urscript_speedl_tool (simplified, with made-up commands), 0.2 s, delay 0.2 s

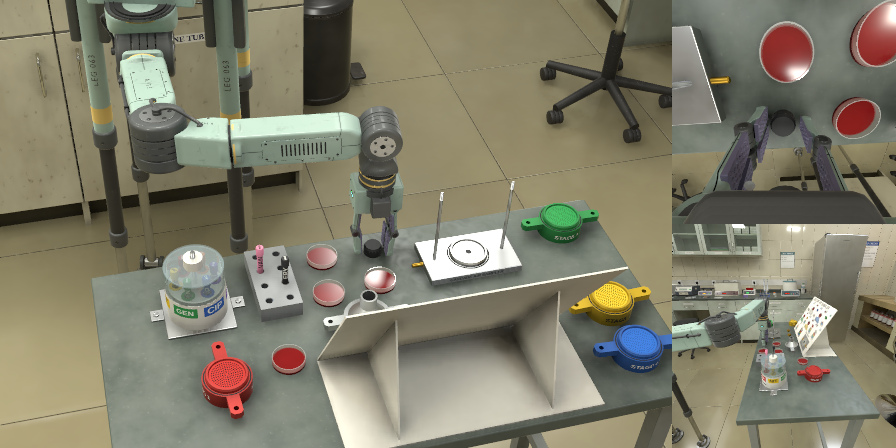R 97 1292 1378, 0 100 1, -98 0 -18, 41. Camera 1317, 2 67 74, 100 -2 0

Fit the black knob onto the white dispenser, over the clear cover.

speedl(in_tool([0.000, 0.000, 0.000, 0.00, 0.00, 0.00]), a=5)
rq_move(200)
